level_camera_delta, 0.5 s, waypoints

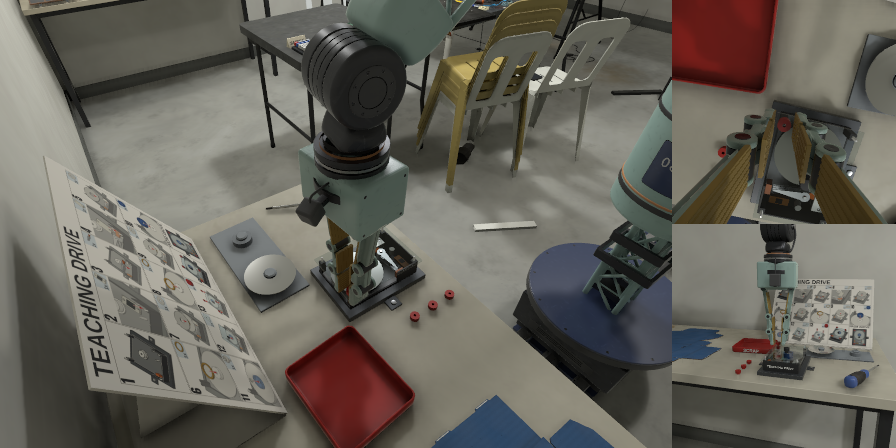R 12 506 404, 0 100 0, -63 0 78, 23. Base. Camera 1360, -2 68 73, 100 3 0

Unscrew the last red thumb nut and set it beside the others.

R500499500500502500485 B500500500
